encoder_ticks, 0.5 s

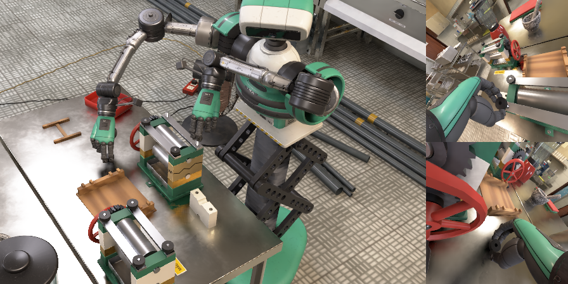R joints 101 52 -111 90 106 -37 -23, 569 -181 15, 0 0 -100, 63 78 0, 21, tips 15 29 124, 24 65 125, 6 65 125, -10 43 56, -22 42 51. L joints 136 32 -105 124 91 -100 124, 403 86 221, 0 0 -100, -77 -64 0, 22, tips 16 -27 124, 24 -65 126, 6 -63 124, -10 -42 58, -22 -41 52. Torso joints 240. Base. Camera 1174 1072 1183, -50 -60 -62, -80 60 7
3197,2645,790,3073,3259,1627,1787,21,15,29,124,24,65,125,6,65,125,-10,43,56,-22,42,51,3594,2412,859,3457,3081,906,3462,22,16,-27,124,24,-65,126,6,-63,124,-10,-42,58,-22,-41,52,240,0,0,2048

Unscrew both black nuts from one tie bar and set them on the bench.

3200,2646,790,3075,3258,1625,1789,6,16,44,120,22,56,122,6,59,123,-10,43,56,-21,41,52,3647,2451,879,3434,3105,913,3341,6,17,-36,122,23,-59,124,6,-62,124,-10,-42,58,-21,-41,52,238,0,0,2048
